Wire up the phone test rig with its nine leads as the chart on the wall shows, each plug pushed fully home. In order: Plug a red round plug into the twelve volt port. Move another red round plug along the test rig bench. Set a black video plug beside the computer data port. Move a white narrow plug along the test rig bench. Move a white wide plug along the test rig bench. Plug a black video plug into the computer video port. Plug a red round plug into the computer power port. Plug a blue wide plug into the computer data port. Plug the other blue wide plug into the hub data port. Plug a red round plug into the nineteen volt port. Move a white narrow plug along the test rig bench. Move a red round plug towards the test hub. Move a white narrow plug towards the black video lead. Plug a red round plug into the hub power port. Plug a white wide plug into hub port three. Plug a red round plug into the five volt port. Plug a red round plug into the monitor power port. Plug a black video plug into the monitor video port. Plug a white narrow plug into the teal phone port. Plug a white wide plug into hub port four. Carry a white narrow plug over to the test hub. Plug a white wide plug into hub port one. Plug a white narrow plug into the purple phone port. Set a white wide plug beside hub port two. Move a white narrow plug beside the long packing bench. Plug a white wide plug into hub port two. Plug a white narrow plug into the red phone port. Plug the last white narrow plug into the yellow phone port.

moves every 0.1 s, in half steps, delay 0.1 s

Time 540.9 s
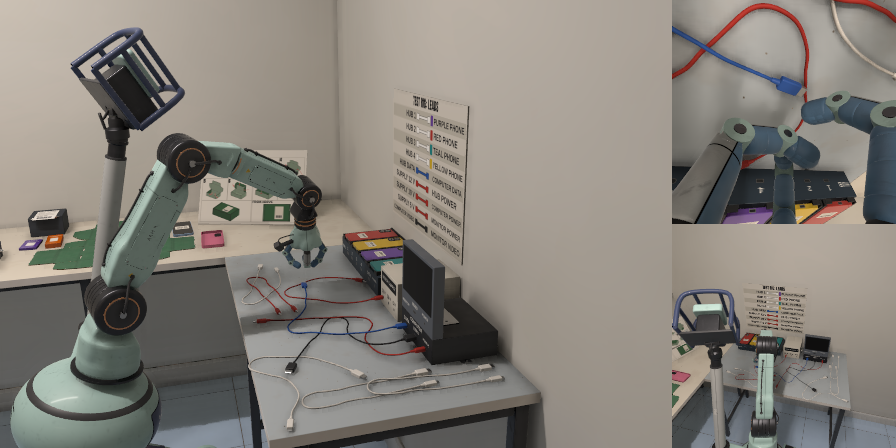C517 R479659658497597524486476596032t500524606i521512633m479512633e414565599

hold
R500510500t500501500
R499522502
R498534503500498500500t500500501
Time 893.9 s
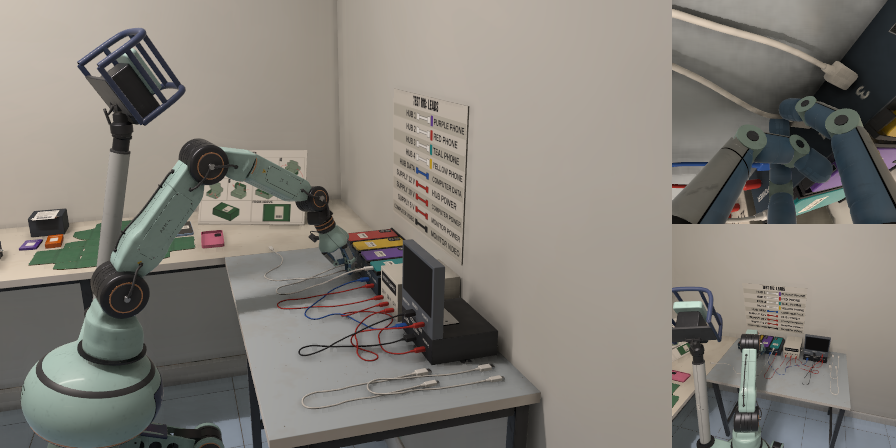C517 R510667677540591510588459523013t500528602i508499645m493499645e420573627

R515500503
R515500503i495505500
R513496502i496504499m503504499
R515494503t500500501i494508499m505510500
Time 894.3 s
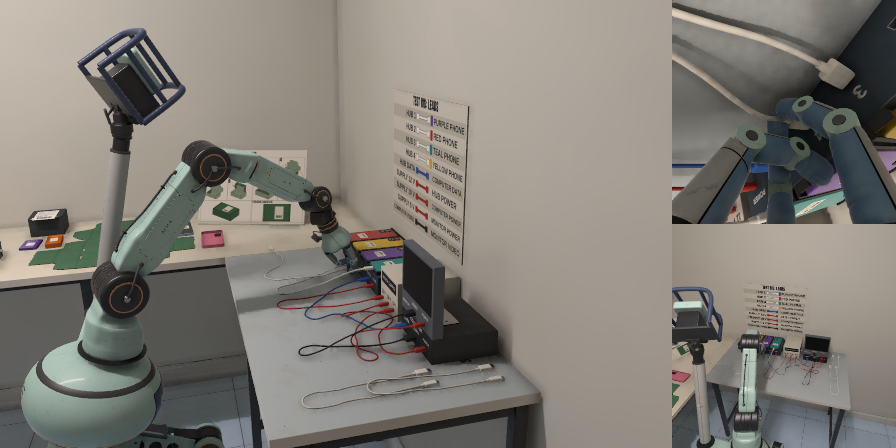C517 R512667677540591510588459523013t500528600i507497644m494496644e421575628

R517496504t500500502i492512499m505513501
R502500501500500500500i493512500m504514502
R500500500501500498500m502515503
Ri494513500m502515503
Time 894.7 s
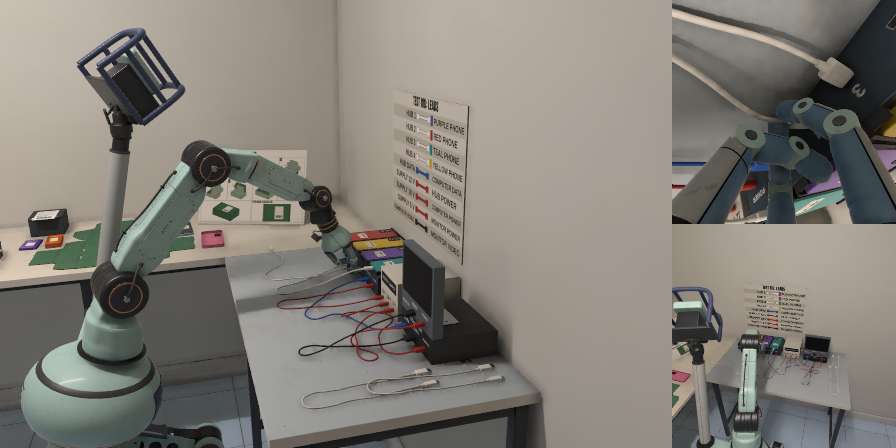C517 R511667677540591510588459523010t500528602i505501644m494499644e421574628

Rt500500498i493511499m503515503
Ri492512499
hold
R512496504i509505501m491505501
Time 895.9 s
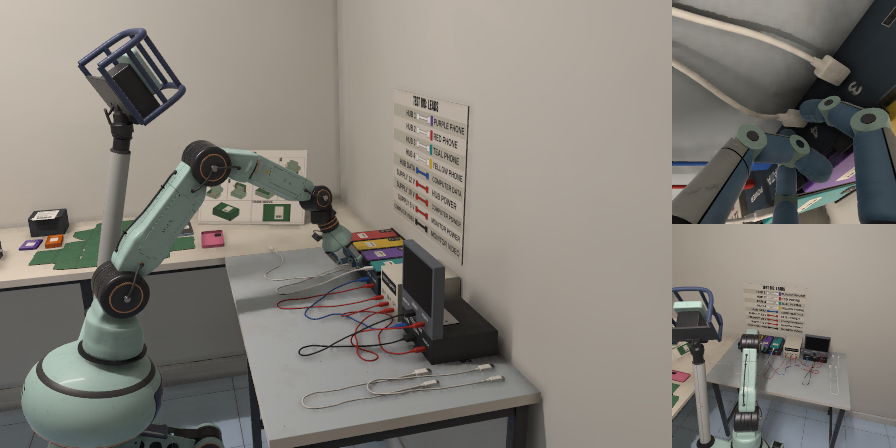C517 R512667677540591510588458523039t500528602i519521646m479516646e421574628

Ri501494501m503493500
Ri498483500m503496500
Ri496485499
Rt500500501i497494499m501500500
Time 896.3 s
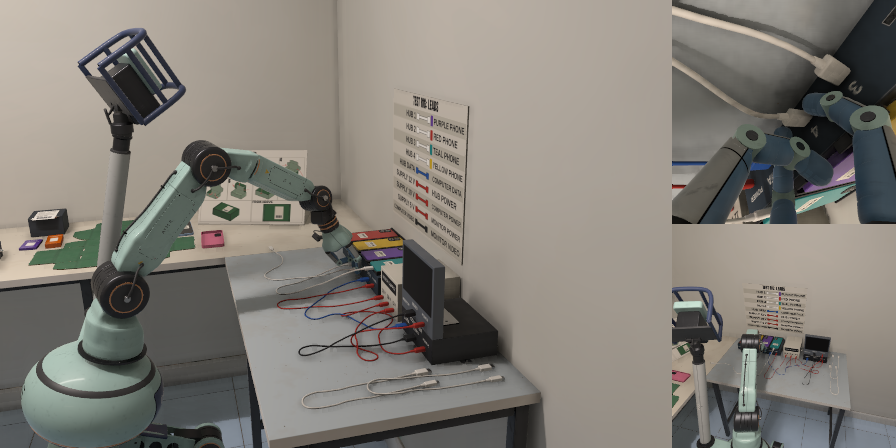C517 R512667677540591510588458523031t500528600i520508647m481510646e421574628

R498496499t500490513i499502491m500501492
R494476498t500463529i502505489m498502489
R481454496t500454528i502504490m498502489
R446448486500498503500t500464517i502502493m499501493
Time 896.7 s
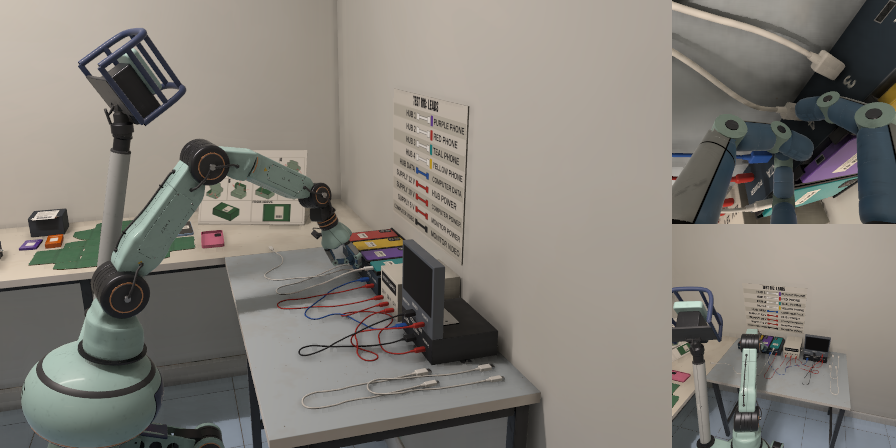C517 R510662677541591510588458523015t500497627i519511636m481510636e418572626

R415454471499496504500t500481506
R412470437498494506500m500500499
R430488406499492509500
R462498382497492510500
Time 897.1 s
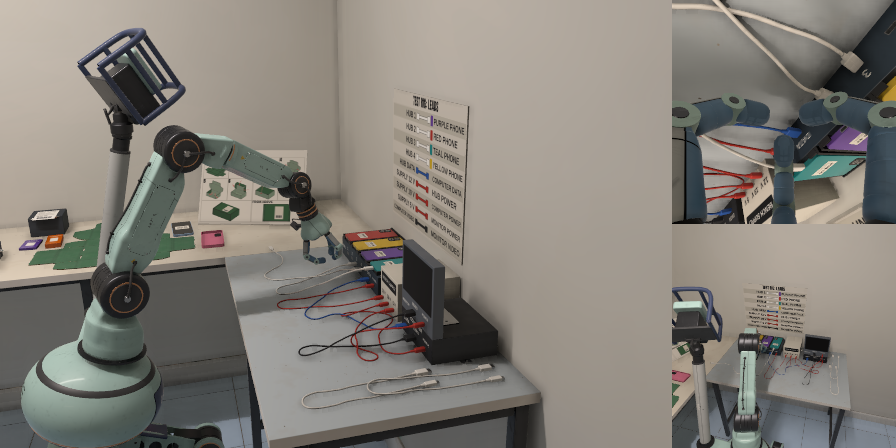C517 R493655664537592512588461527028t500478633i519511632m481511632e404561615

R487500370496492509500
R498500368496490509500
R501498368495490511500
R503498369495490511500
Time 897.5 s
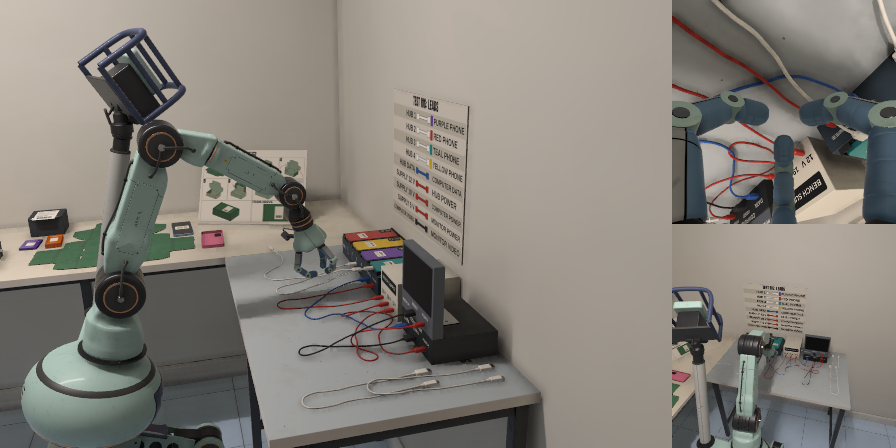C517 R491655637530595512588468534028t500478633i519511632m481511633e398558608

R502500366495490511500
R502500366495490511500
R502498366494492508500
R501500365494492508500
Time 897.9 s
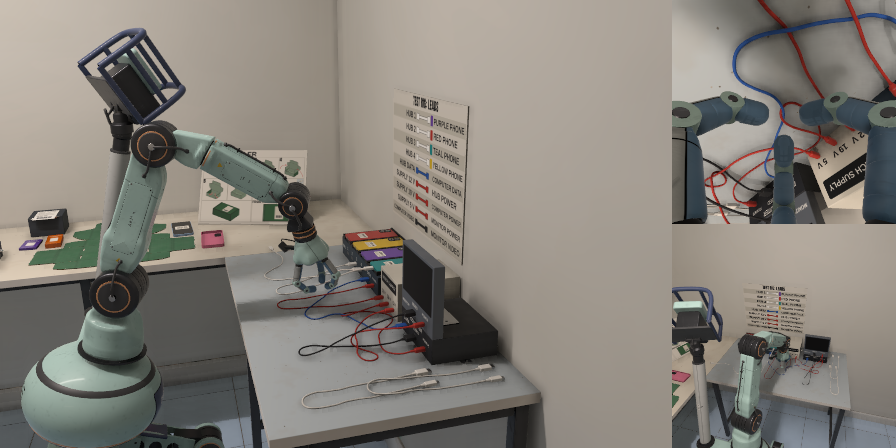C517 R491654608522597511588475541028t500478633i519511632m481511633e399558605

R501500368494490508500
R502500364494490508500
R502500366494492508500
R503500369494494508500
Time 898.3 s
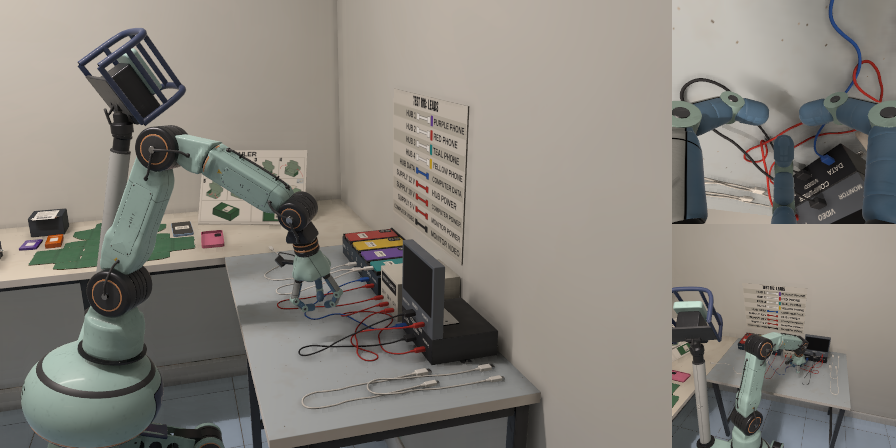C517 R491654580516598510586481548028t500478633i519511632m481511633e405560600

R501500378494494505500
R500500404495496504500
R499500436
R500502468
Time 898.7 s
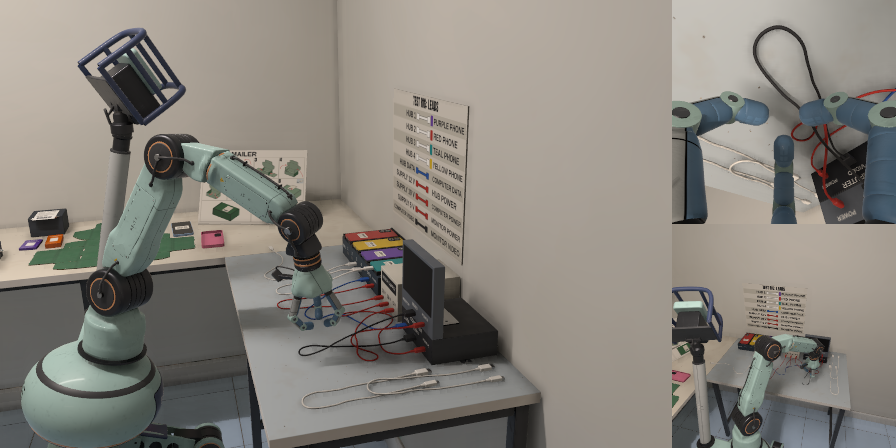C517 R491654559512599508585485551028t500478633i519511632m481511633e411564593

hold
R500500500499500502500
R500500500
hold
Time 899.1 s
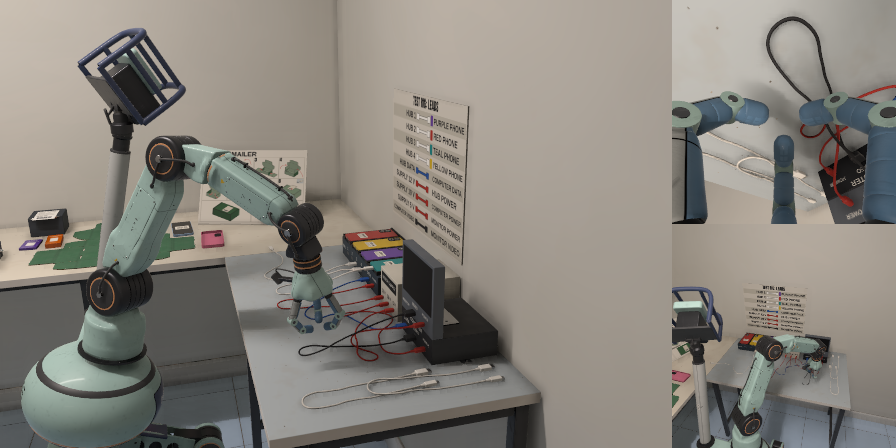C517 R491654558512599508585486551028t500478633i519511632m481511633e412564592

hold
B501497500
B504492500
B507487500
B510482500
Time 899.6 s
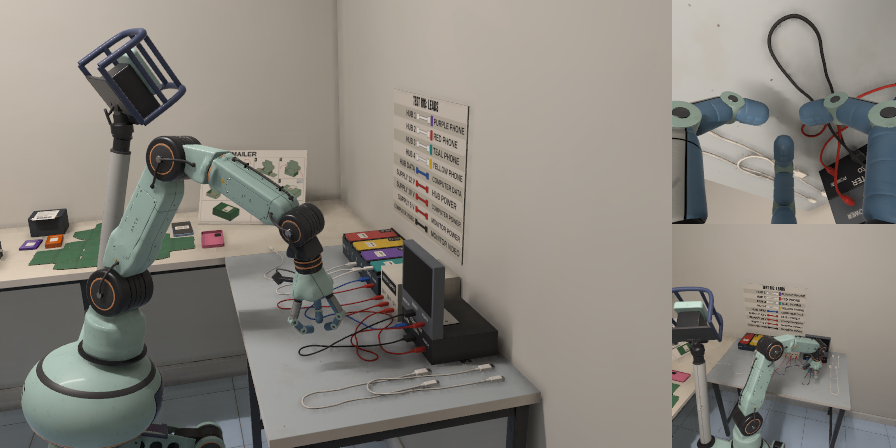C517 R492654556512599508585486551028t500478633i519511632m481511633e414564590

B513477500
B515473500
B517470500
B518467500
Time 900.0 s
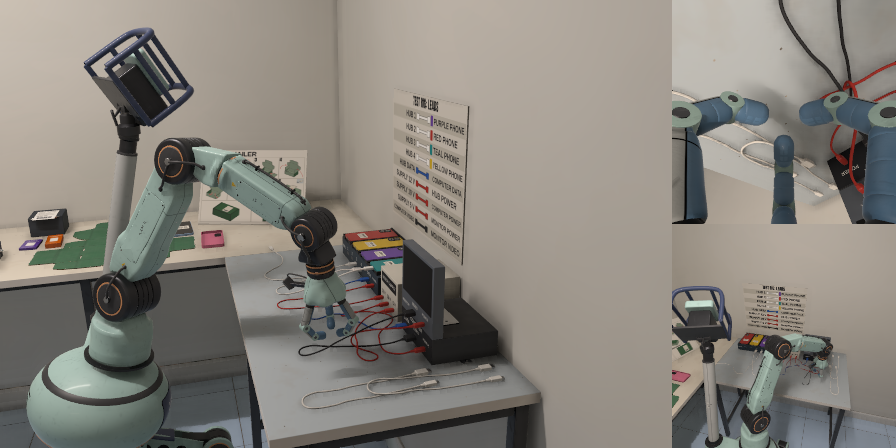C517 R500654547512599508585486551028t500478633i519511632m481511633e422564581

B519464500
B520463500
B520464500
B519465499
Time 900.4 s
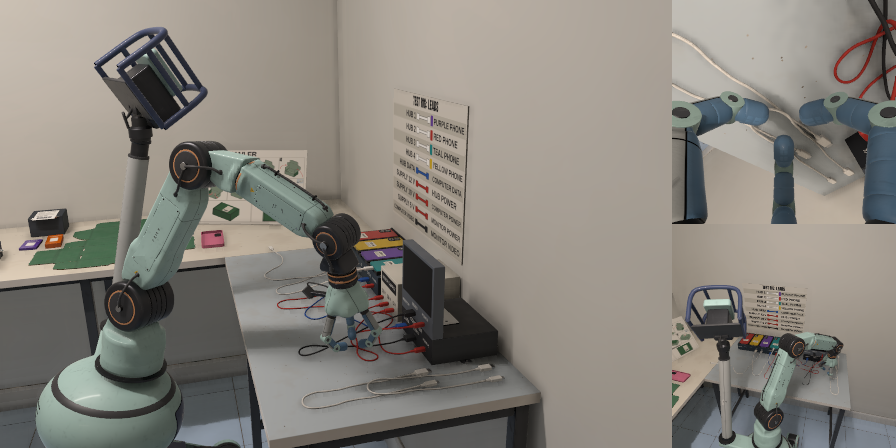C517 R512654534512599508585486551028t500478633i519511632m481511633e435564567

B518466499
B518467500
B516470500
B514474500
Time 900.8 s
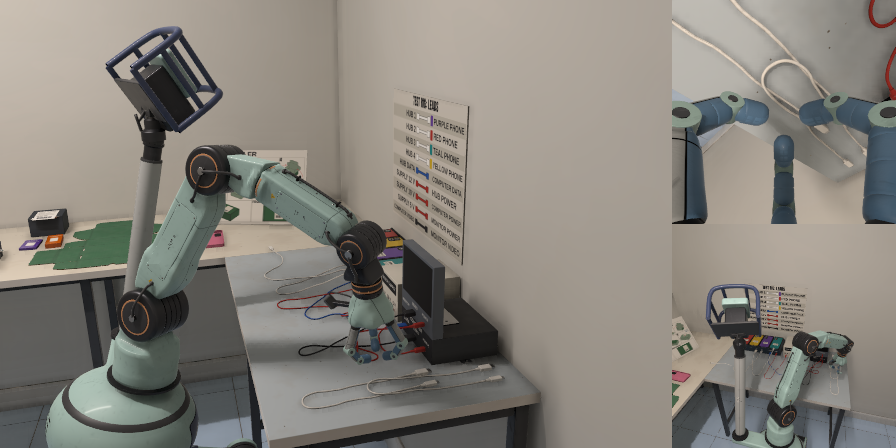C517 R523654522512599508585486551028t500478633i519511632m481511633e445564555

B512478500
B510483500
B507488500
B503494500
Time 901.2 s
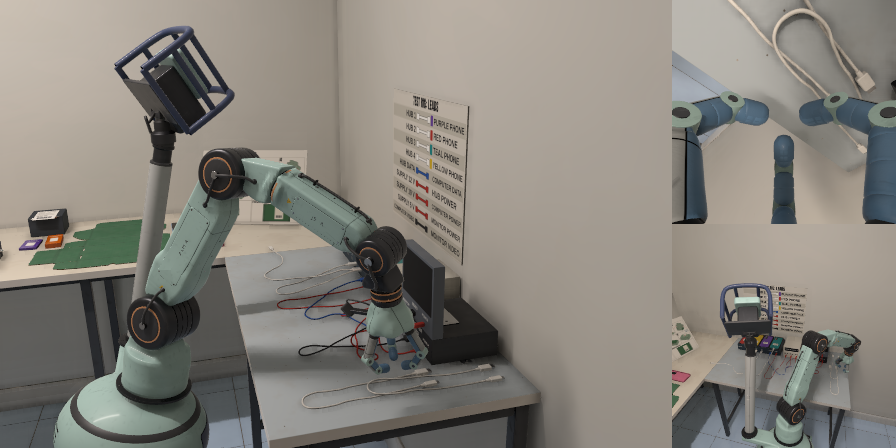C517 R530654514512599508585486551028t500478633i519511632m481511633e452564549

hold
hold
hold
hold
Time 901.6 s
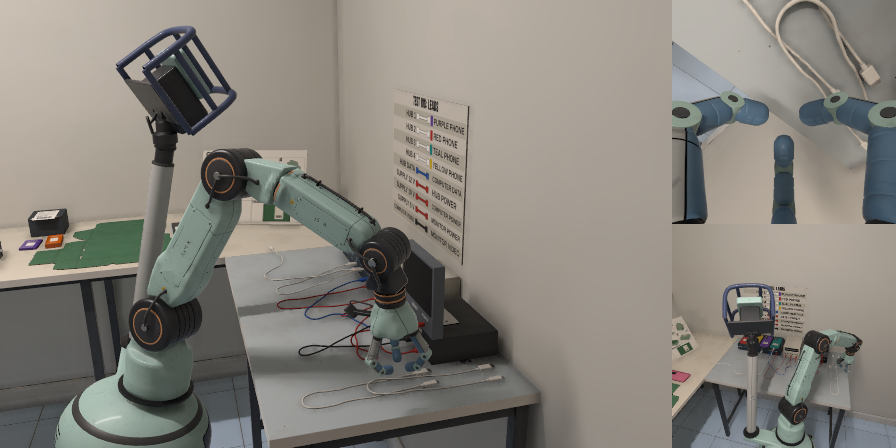C517 R531654514512599508585486551028t500478633i519511632m481511633e452564548

R518502506
R541504512
R568506519
R587508523
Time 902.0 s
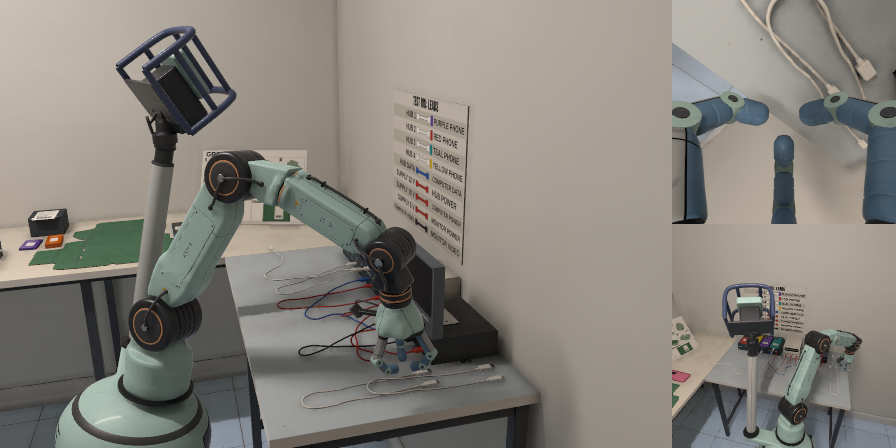C517 R537655515512599508585486551028t500478633i519511632m481511633e457567547

R596510527
R600510529
R598510528500498497500
R598510528
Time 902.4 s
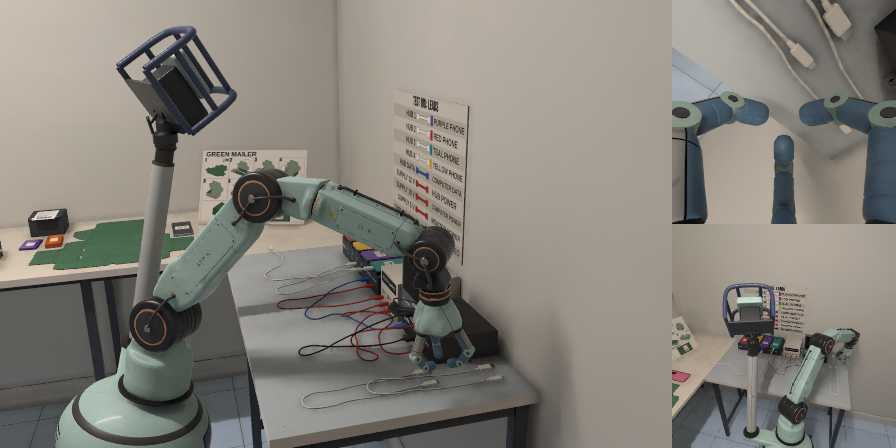C517 R558656521511599508585487551028t500478633i519511632m481511633e472580544

R595510529
R590510525
R570508518
R545506513
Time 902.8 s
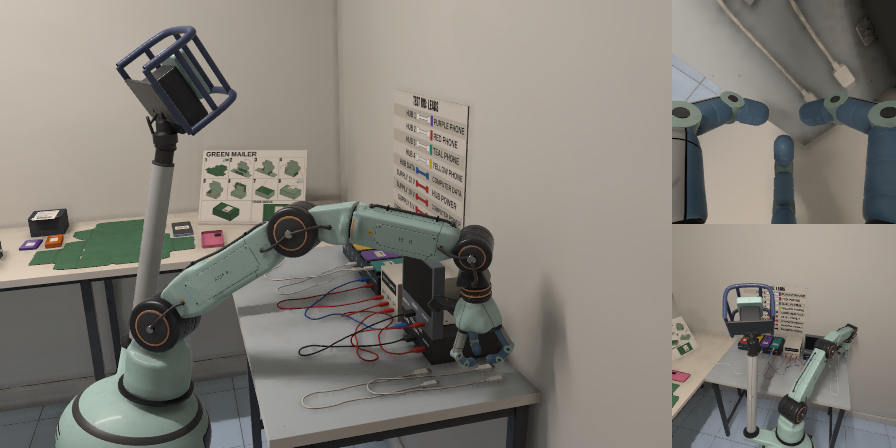C517 R575658526511599507585487552028t500478633i519511632m481511633e484595543

R523502506
hold
hold
R500500500
